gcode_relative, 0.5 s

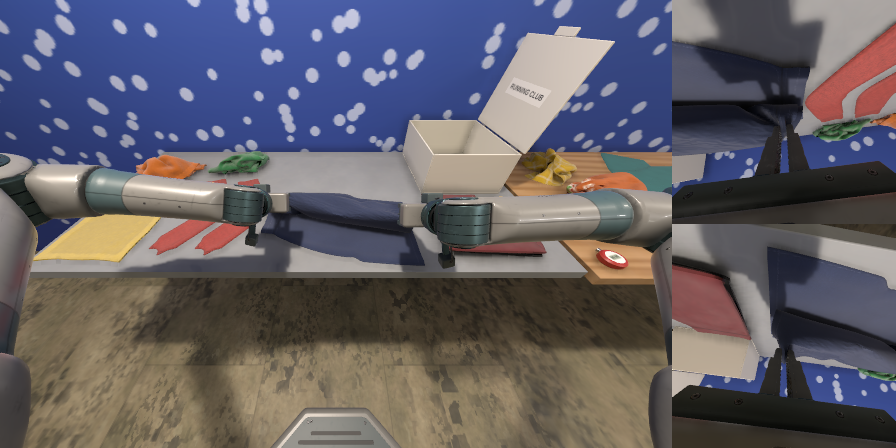R 611 -199 118, 82 1 -57, -1 100 0, 9. L 697 183 84, 82 0 -57, 0 100 0, 11. Base. Head 0 43. Camera 138 0 507, 73 0 -68, 0 -100 0

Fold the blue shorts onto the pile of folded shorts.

T1 G91 G1 X-16.2 Y-0.4 Z-21.6 A0.0 B0.0 C0.0 S5.3
T2 G91 G1 X-12.0 Y0.3 Z-18.1 A0.0 B0.0 C0.0 S6.0
